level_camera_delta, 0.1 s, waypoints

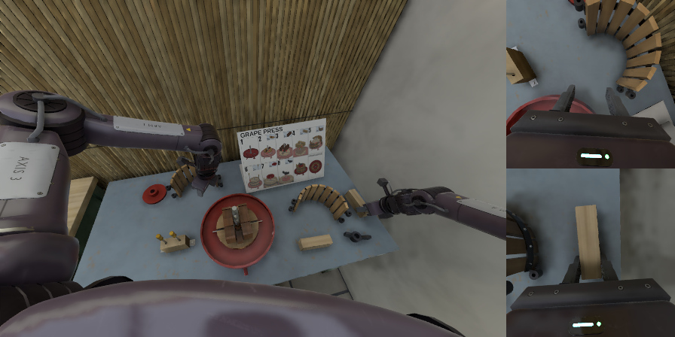R 487 694 327, -10 93 35, 96 0 27, 33. L -201 591 370, -27 96 10, 32 -1 95, 57. Base. Camera 732, 0 78 62, 100 0 0

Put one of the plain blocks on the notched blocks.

R500486501500500500490 L500500500500500500500 B500500500
